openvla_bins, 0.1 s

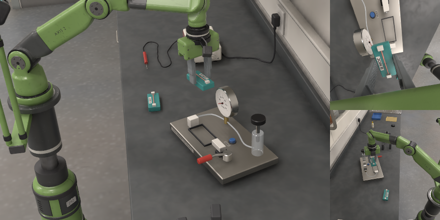R 102 -86 1542, 8 84 53, -87 32 -37, 39. Camera 941, -7 -84 -54

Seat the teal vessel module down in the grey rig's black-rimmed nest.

128 139 120 128 131 128 2
